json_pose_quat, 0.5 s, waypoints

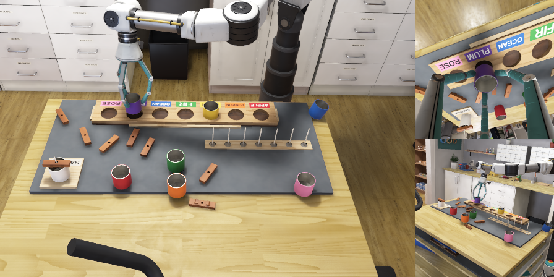R -220 -757 947, 17 -25 -95, 95 -20 22, 52, tips 0 -31 199, 29 17 200, -28 16 199. Base. Camera 533 -1452 1818, -37 58 -72, 82 57 3
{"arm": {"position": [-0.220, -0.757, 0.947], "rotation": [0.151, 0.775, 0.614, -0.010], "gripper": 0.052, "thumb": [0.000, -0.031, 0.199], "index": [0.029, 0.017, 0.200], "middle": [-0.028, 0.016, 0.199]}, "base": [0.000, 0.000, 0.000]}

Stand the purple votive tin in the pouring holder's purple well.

{"arm": {"position": [-0.218, -0.756, 0.938], "rotation": [0.144, 0.777, 0.613, -0.003], "gripper": 0.037, "thumb": [0.000, -0.028, 0.199], "index": [0.024, 0.014, 0.199], "middle": [-0.023, 0.013, 0.198]}}
